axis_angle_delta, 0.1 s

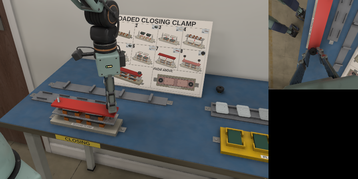R 404 -33 106, 2 -2 -100, 66 76 -1, 30. Base. Camera -45 -455 549, 68 50 -54, 59 -81 0

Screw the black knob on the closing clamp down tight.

position: -0.3 0.1 0.1; rotation: 0.03 0.00 -1.00 28.2; gripper: 2.3
base: 0.0 0.0 0.0
